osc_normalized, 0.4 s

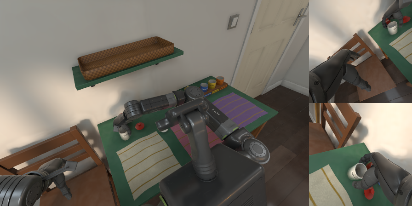R 574 164 807, 0 0 -100, 87 50 0, 66, tips 15 7 124, 24 89 125, 6 88 125, -10 40 66, -21 39 59. L 384 412 923, 0 0 -100, -100 0 0, 96, tips 15 12 123, 21 -106 124, 4 -106 125, -13 -107 122, -28 -104 102. Base. Camera 46 190 1416, 69 -30 -66, -48 -87 -10

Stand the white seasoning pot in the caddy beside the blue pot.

[-0.001, 0.003, -0.020, 0.012, 0.000, -0.001, -0.37, -0.001, 0.014, 0.000, 0.003, -0.014, 0.000, 0.000, -0.016, 0.000, 0.000, 0.000, 0.000, 0.000, 0.000, 0.000, 0.000, 0.000, 0.000, 0.000, 0.000, 0.000, -1.00, 0.000, 0.000, 0.000, 0.000, 0.000, 0.000, 0.000, 0.000, 0.000, 0.000, 0.000, 0.000, 0.000, 0.000, 0.000, 0.000, 0.000, 0.000]
